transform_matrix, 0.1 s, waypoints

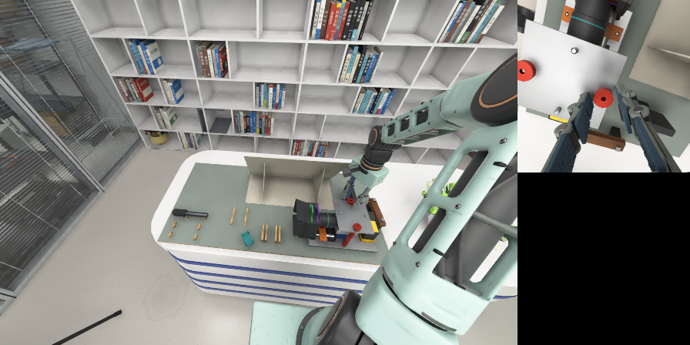R 482 -159 186, 0 -1 -100, 82 57 0, 35. Base. Camera 1 144 787, 69 7 -72, 11 -99 0
matrix: -0.574 0.819 0.000 0.482 0.819 0.574 -0.007 -0.159 -0.006 -0.004 -1.000 0.186; gripper: 0.035
base: 0.000 0.000 0.000

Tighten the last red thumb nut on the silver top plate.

matrix: -0.559 0.829 0.006 0.482 0.829 0.559 -0.005 -0.159 -0.008 0.002 -1.000 0.186; gripper: 0.012
base: 0.000 -0.001 0.000
